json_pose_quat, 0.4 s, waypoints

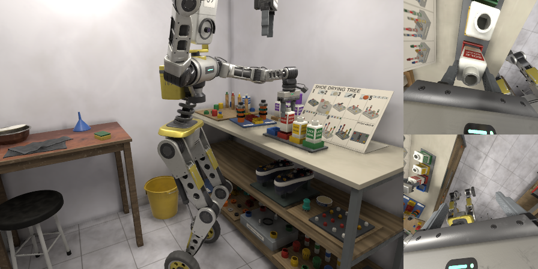R 407 -225 1295, 0 0 -100, 0 -100 0, 110. L 463 190 921, 0 0 -100, -65 -76 0, 52. Base. Camera 542 -1181 1231, -36 88 -30, 93 37 -4
{"right": {"position": [0.407, -0.225, 1.295], "rotation": [0.000, -1.000, 0.000, 0.000], "gripper": 0.110}, "left": {"position": [0.463, 0.190, 0.921], "rotation": [0.002, -0.938, 0.346, 0.000], "gripper": 0.052}, "base": [0.000, 0.000, 0.000]}

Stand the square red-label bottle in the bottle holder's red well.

{"left": {"position": [0.464, 0.189, 0.902], "rotation": [0.002, -0.937, 0.350, 0.000], "gripper": 0.048}}
